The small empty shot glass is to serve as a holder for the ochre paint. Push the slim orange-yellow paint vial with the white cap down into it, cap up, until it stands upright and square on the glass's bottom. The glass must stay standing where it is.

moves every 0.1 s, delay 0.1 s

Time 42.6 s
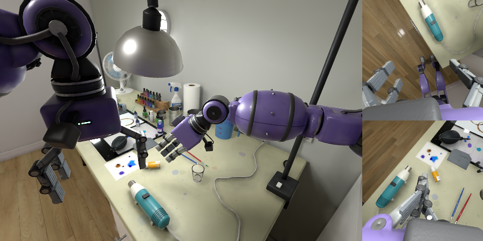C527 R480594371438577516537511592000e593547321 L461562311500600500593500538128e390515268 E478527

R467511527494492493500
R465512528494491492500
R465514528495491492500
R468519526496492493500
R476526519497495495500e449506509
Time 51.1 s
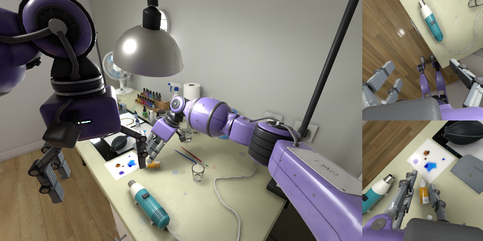C527 R462612391448585489521525595040e550558335 L461562311500600500593500538128e390515268 E478527

R491504499504501484500
R491503499504501484500
R491503499504500484500
R490504498504500485500
R490504498503500487500
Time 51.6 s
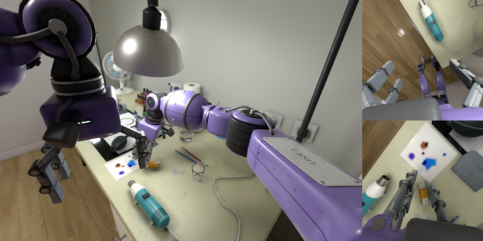C527 R457614390476597497527510596040e534552335 L461562311500600500593500538128e390515268 E478527

R494502499502500492500
hold
hold
R499507501500502501500
R496513501500503500500
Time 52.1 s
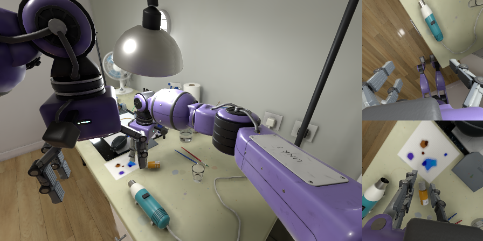C527 R455616390482598499529507596040e529552335 L461562311500600500593500538128e390515268 E478527

R497514500
R498511500
R499509500
R499507500e499501499
R500505500e500499500
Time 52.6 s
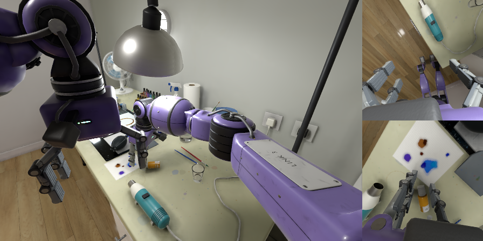C527 R454622390483598499530507595040e526554334 L461562311500600500593500538128e390515268 E478527

hold
hold
hold
R499499500500500500479
hold
R500500500
